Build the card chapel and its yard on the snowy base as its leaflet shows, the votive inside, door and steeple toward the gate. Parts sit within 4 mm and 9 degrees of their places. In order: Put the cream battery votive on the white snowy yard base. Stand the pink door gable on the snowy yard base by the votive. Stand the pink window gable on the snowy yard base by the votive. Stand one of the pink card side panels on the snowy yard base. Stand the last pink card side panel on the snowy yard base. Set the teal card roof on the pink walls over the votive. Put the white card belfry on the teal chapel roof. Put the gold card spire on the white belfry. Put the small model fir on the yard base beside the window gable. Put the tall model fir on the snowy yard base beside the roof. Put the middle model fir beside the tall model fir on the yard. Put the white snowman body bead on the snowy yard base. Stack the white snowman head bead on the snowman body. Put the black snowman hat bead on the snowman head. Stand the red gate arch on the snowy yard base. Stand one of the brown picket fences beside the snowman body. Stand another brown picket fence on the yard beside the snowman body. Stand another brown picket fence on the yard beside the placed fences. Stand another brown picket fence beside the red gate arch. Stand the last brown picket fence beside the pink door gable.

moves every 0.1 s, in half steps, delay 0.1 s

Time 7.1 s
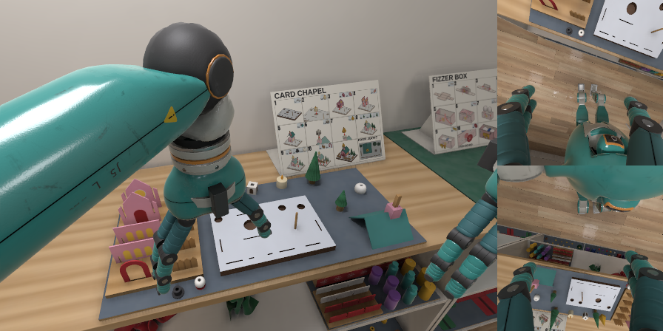C535 R568571304500600501413500452126t500425646i512574647m488574647e631534336 L486574309500600501587500549126t500575645i512426647m488426647e451533244

hold
R501494498e494502507 L501492498e495506505
R501480496502500501500e482502518 L501476498502500501500e489508511
R501464496e478492519 L501460498e490498514
R501450496e480482513 L503448497502500501500e496488513
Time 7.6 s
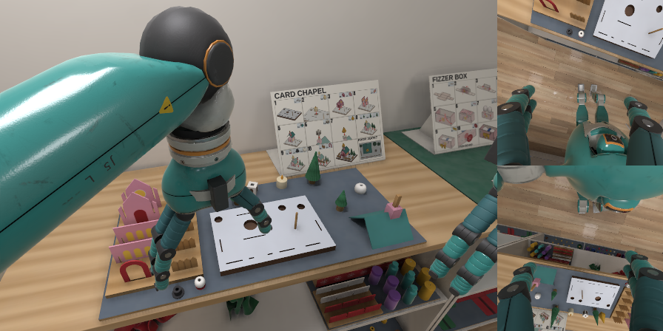C535 R568567304500600502413500452126t500425646i512574647m488574647e629534338 L486570308500600502587499549126t500575645i512426647m488426647e450533245

R503444497502500501500e481476507 L503444497501500502500e501482513
R502448499e487472501 L501446496e506476508
R501456498e497470495 L501454498e508470500
R501464498500500500500e500472492 L500462500500500500500e509472498
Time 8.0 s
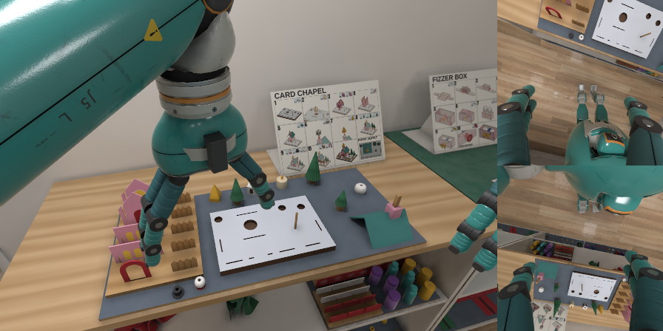C535 R569555303499600503412500452126t500425646i512574647m488574647e625528339 L487557307498600503587500549126t500575645i512426647m488426647e450529248

R500462500e503472490 L500462500e511472497
R499468502e499480489 L499472502e513480497
R496480505498500499500e501488490 L498486506498500499500e515486498
R493492509496500499500e502498492 L495498509497500497500e515496500
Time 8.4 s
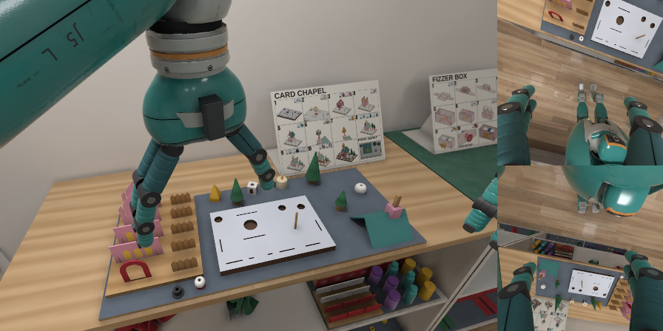C535 R569548303499600503412500452126t500425646i512574647m488574647e625523337 L486550307499600503587500549126t500575645i512426647m488426647e453524247

R495506509497500497500e495512503 L496512507e504512507
L496510505
hold
hold
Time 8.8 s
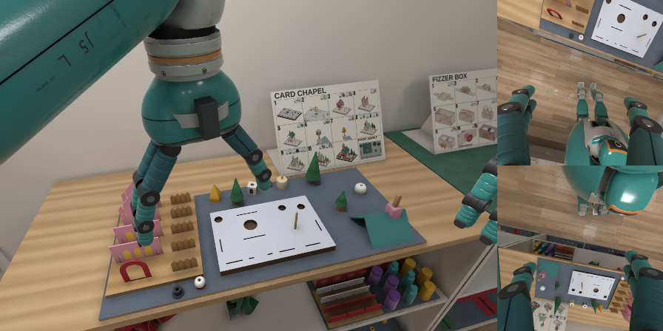C535 R568548305501600500412501452126t500425646i512574647m488574647e625524337 L485552309500600500587500549126t500575645i512426647m488426647e454525248

hold
L502498499500500500500 B503501498
B512503493
B524506485
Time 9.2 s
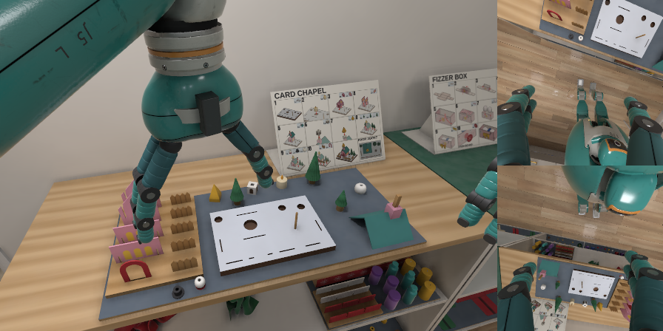C535 R568548304500600501412501452126t500425646i512574647m488574647e624523337 L486551309500600501587500549126t500575645i512426647m488426647e454524248

B536510477
B547513470
B554514465
B558514463
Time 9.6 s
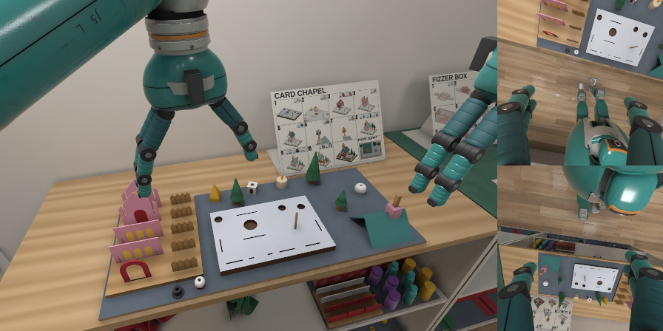C535 R561548318500600501409501459126t500425646i512574647m488574647e621524344 L480551329500600501591500542126t500575645i512426647m488426647e445524267

R502500502 B560515462
B559515463
B555514465
B548512469
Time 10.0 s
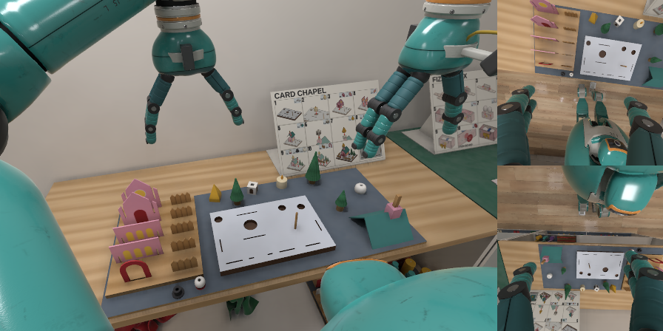C535 R553548339500600501405501470126t500425646i512574647m488574647e616523358 L474551359500600501595500531126t500575645i512426647m488426647e433524301

B538510475
B527507482
B515504490
hold
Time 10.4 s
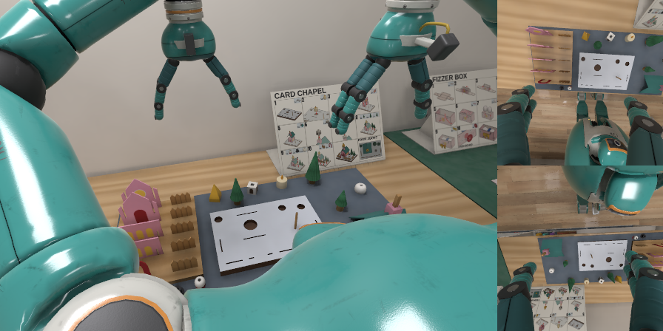C535 R550548352501600500403501476126t500425646i512574647m488574647e614523367 L472551378500600501597500524126t500575645i512426647m488426647e426524326

hold
L502498494
hold
hold
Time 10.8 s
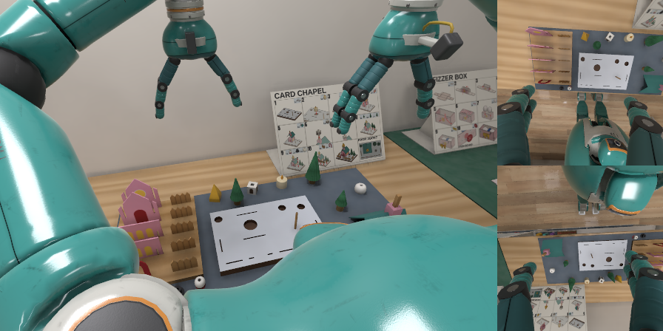C535 R551548351500600501403501477126t500425646i512574647m488574647e614523367 L473551376500600501597500524126t500575645i512426647m488426647e426524327

hold
hold
hold
hold
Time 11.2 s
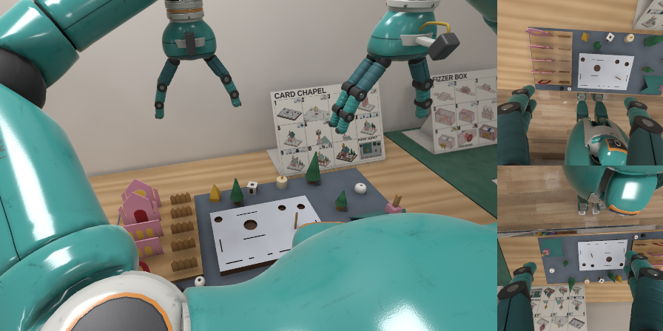C535 R550548351500600501403501477126t500425646i512574647m488574647e614523368 L473551377500600501597500524126t500575645i512426647m488426647e426524327

hold
E505507
E521527
E541551
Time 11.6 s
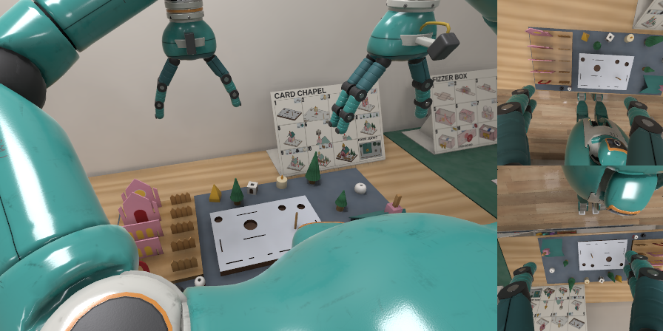C535 R550548351500600501403501477126t500425646i512574647m488574647e614523368 L472551377500600501597500524126t500575645i512426647m488426647e426524327

E552565
E546557
hold
hold
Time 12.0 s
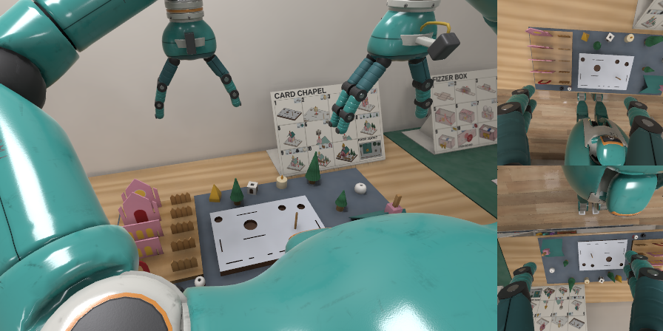C535 R550548351500600501403501477126t500425646i512574647m488574647e614523368 L472551377500600501597500524126t500575645i512426647m488426647e426524327

hold
hold
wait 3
R499496506t500507500i500493500m500493500 L494494501500496500500t500492500i500508500m500508500
R495494513t500512500i500488500m500488500e501490494 L487492503500492500500t500488500i500512500m500512500e497488489
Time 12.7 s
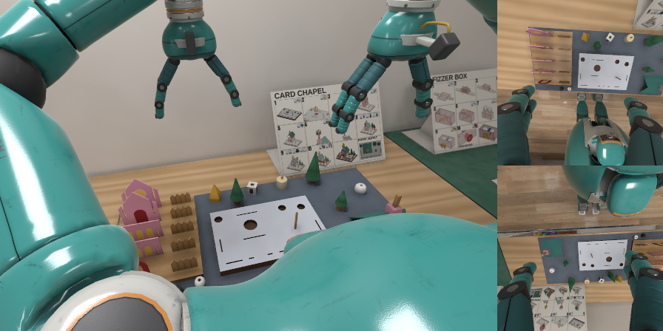C535 R550548351500600501403501477126t500425646i512574647m488574647e614523368 L472551377500600501597500524126t500575645i512426647m488426647e426524327

R492508525t500511500i500489500m500489500e508490492 L478506505500488500500t500489500i500511500m500511500e490486481
R487528538t500509499i500490499m500490499e512498495 L468526506500482500500t500491499i500511499m500511499e481490477
R481550553t500507500i500489500m500489500e513500497 L454546509500470500500t500493500i500511500m500511500e473490467
R478562563t500506500i500489500m500489500e512498495 L443556513500460500500t500494500i500511500m500511500e469496468
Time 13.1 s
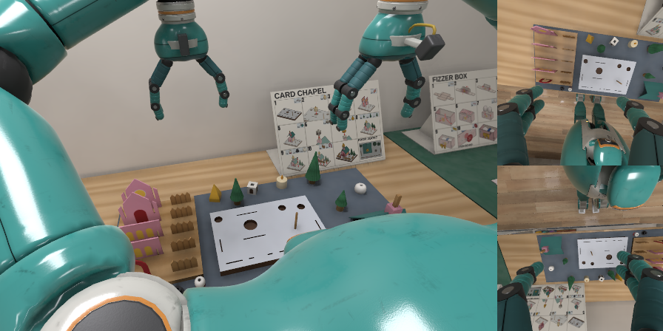C535 R549550357501600500403501476106t500437646i512561647m488561647e615522366 L468553378500600501594500533106t500562646i512439647m488439647e424522323

R477568568t500506500i500488500m500488500e504504501 L435562513500450500500t500494500i500512500m500512500e467512473
R477572570t500507500i500489500m500489500e492524515 L433568512500442500500t500493500i500512500m500512500
R476574572502500500500t500507500i500489500m500489500e486538523 L433570514502436500500t500493500i500512500m500512500
R476576572t500508500i500488500m500488500e482542524 L433570514500434500500t500492500i500512500m500512500
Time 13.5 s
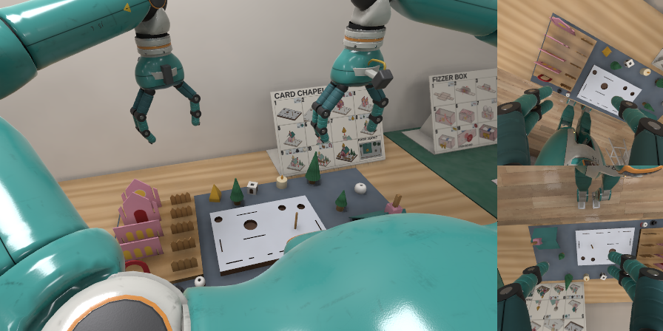C535 R544565371501600500403501476085t500445646i512547647m488547647e615524368 L454566381500600501576500565084t500555646i512453647m488453647e417524318

R476574572t500508500i500489500m500489500 L433570514500434500500t500491500i500512500m500512500
R477572570t500509500i500495500m500495500 L433568514500434500500t500491500i500512500m500512500
R477574570502502500500t500509500i500496500m500496500 L431570512500434500500t500491500i500512500m500512500
R476574572t500509500 L433570512502438500500t500491500i500512500m500512500
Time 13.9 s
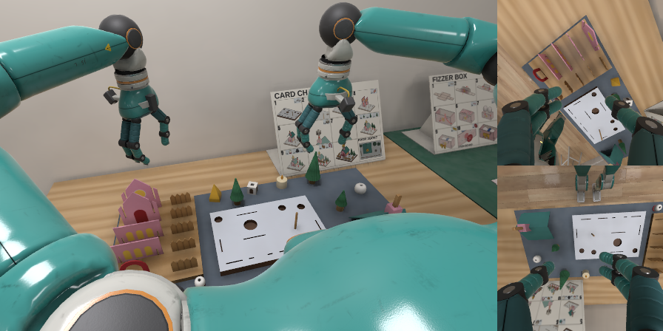C535 R539581387501600500403501476064t500454646i512535647m488535647e610534373 L439582384500600501534499594061t500545646i512467647m488467647e411530314

R477574570t500502499i500496499m500496499 L435568513501444502500t500488500i500512500m500512500
R475574570t500511498i500489498m500489498 L441562512500452502500t500488500i500507500m500507500
R477574570t500502500i500498500m500498500 L452554511500464500500t500488500i500506500m500506500
R477574570t500511498i500494499m500494499 L463546507500474500500t500487500i500504500m500504500
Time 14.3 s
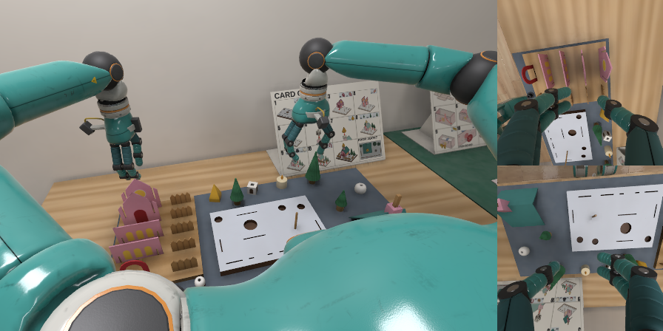C535 R533598403501600500403501477052t500462645i512531646m488531646e602544377 L425597387499600501491499600035t500533646i512480647m488480647e408536314

R475574570504500501500t500499501i500505501m500505501 L476536504500482500500t500493500i500501500m500501500
R475572570 L489526501500490500500t500492498i500508498m500508498
R477570568 L498514501t500496500i500501500m500501500
R478568565i500503500m500503500 L500504500t500493498i500505499m500505499
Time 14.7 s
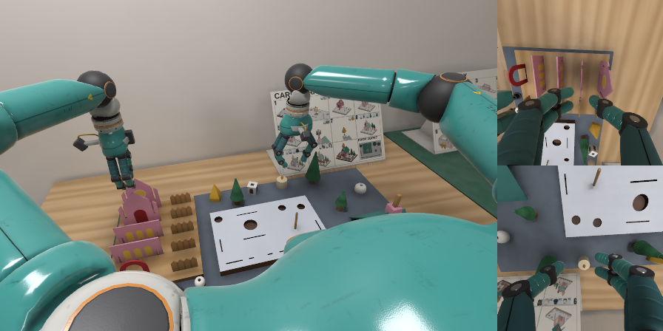C535 R528614418501600501403501477047t500467645i512531646m488531646e591554380 L419605388500600500477500597021t500521646i512483647m488483647e408540314

R480560555 Lt500487495i500509497m500509497
R484550541 Lt500499500i500498500m500498500
R490538524 Li500496501m500496501
R495528513 Lt500506503
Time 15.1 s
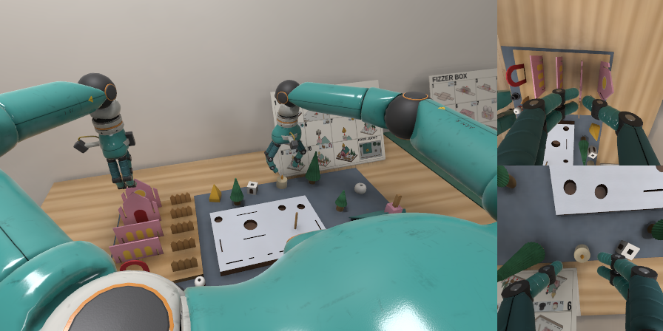C535 R524628430501600501403501477051t500465646i512533646m488533646e577562379 L419606388500600500476500597003t500511642i512491645m488491645e408540314

R499514506
hold
hold
hold
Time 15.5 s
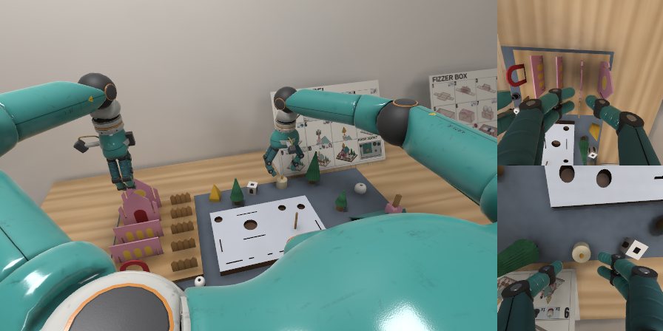C535 R524632432501600501403501477051t500465646i512534646m488534646e575565379 L419606388500600500477499597015t500517645i512484646m488484646e408540314

hold
R499510498t500503499i500499500m500499500
R497520495t500509498i500494499m500494499
R497528497t500503500i500498500m500498500
R500532500t500509498i500492499m500492499
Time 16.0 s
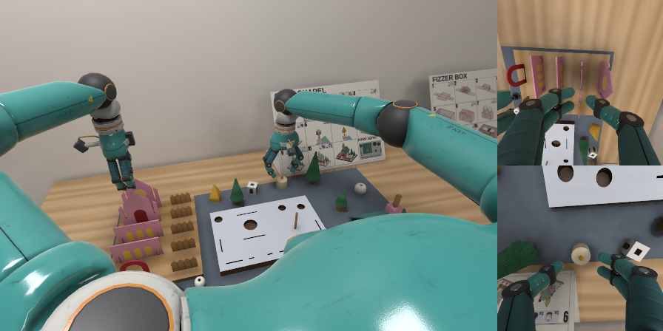C535 R523634432501600501403501477047t500468645i512532646m488532646e575566378 L419606388500600500477500597015t500517645i512484646m488484646e408540314

R500530500t500497501i500500501m500500501
R500526500
R500518500
R500512500
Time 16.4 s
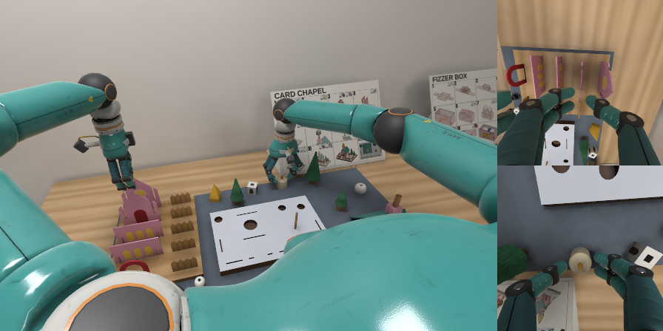C535 R523640432501600501403501477041t500470645i512529647m488529647e574570378 L419606388500600500477500597015t500517645i512484646m488484646e408540314

R500506500
hold
hold
Rt500504500i500495500m500495500
Rt500505500i500494500m500494500
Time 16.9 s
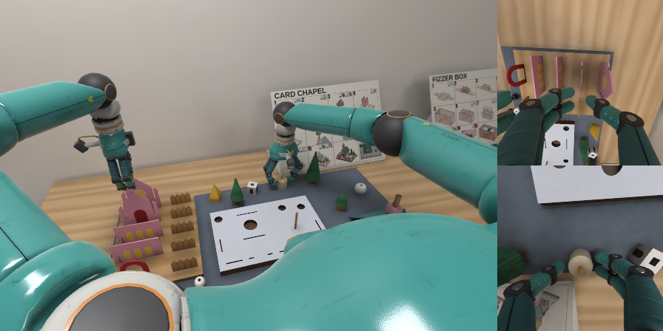C535 R523642432501600502403501477044t500468645i512530647m488530647e573570378 L419606388500600500477499597015t500517645i512484646m488484646e408540314

Rt500505500
Rt500505500i500494500m500494500
Rt500505500i500494500m500494500
Rt500505500i500494500m500494500
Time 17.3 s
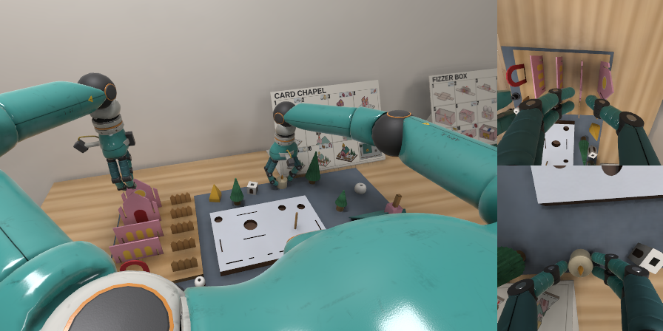C535 R523642432501600502403501477033t500474645i512524647m488524647e573570378 L419606388500600500477500597015t500517645i512484646m488484646e408540314

Rt500501500i500499500m500499500
Rt500506498i500495498m500495498
Rt500512496i500491497m500491497
Rt500516494i500488495m500488495
Ri500489496m500489496
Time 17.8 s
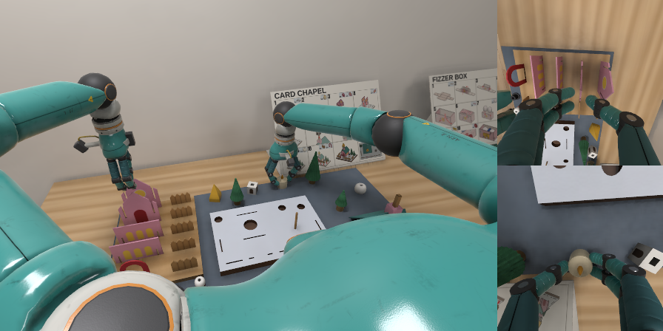C535 R523642432501600502403501477028t500476645i512521647m488521647e573570378 L419606388500600500477500597015t500517645i512484646m488484646e408540314

Rt500515495i500488496m500488496
R500498500
R498486500t500515495
R497472495
R490464481e519472507
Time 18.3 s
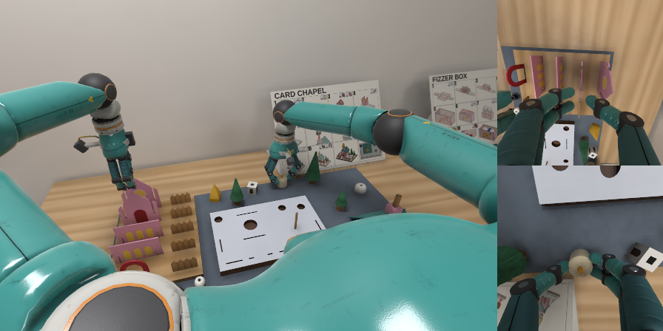C535 R523640431501600502403501477027t500477645i512520646m488521646e574570378 L419606388500600500477500597015t500517645i512484646m488484646e408540314

R480466464e521472507
R469474443e519480505
R457482425e514486501
R453490414e504492499
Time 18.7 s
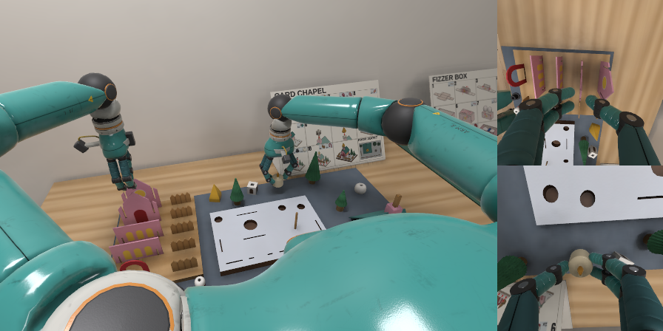C535 R518633422501600502403501477027t500477645i512520646m488521646e578565379 L419605388500600500477499597015t500517645i512484646m488484646e407540314

R452496410e496496499
R450498411e488496499
R450500411e480498497
R453496416
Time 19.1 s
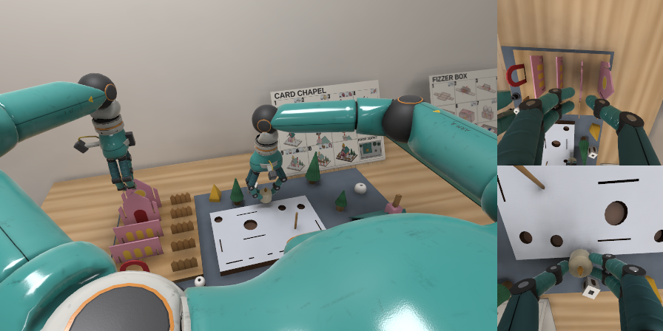C535 R507632402500600502403501477027t500477645i512520646m488521646e577563379 L419606388500600500477500597015t500517645i512484646m488484646e407540314

R459496424
R466504436
R475508453
R484516473
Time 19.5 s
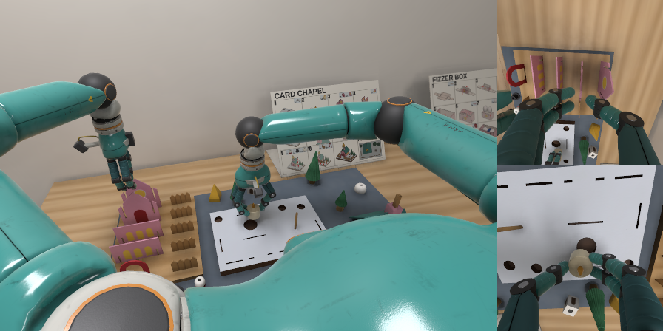C535 R498632386500600502403501477027t500477645i512520646m488521646e572563378 L419606388500600500477500597015t500517645i512484646m488484646e407540314

R493520488
R499514496
hold
R500500500
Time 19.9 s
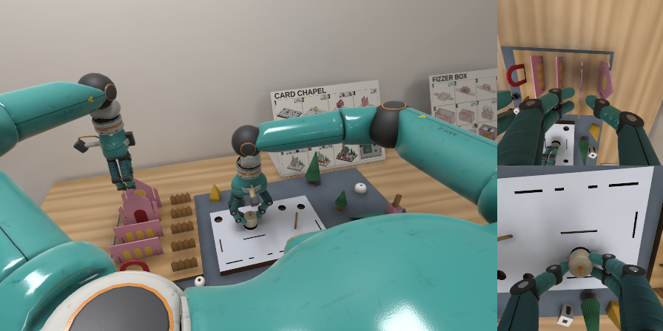C535 R497635384500600502403501477027t500477645i512520646m488521646e569565378 L419606388500600500477500597015t500517645i512484646m488484646e407540314

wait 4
R500502500
R500504500
R500506500
R500506500
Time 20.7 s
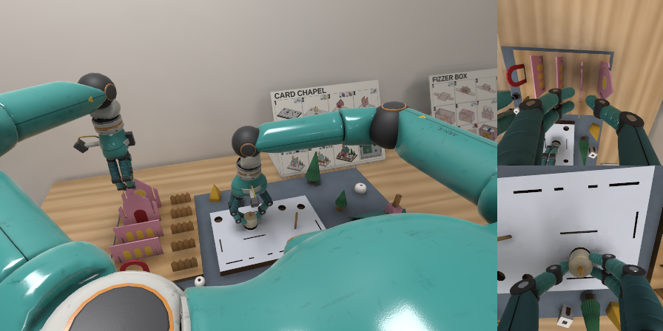C535 R497636384500600502403501477027t500477645i512520646m488521646e570566377 L419606388500600500477500597015t500517645i512484646m488484646e407540314

R500506500
R500508500
R500514500
R500520500
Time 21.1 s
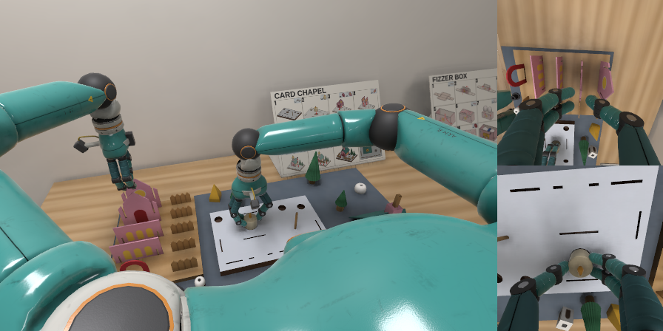C535 R497638384500600502403501477027t500477645i512520646m488521646e569567377 L419606388500600500477500597015t500517645i512484646m488484646e407540314

R500514500
hold
hold
R500502500t500508498i500494499m500494499 L500508500
Rt500499500i500499500m500499500 L500516500
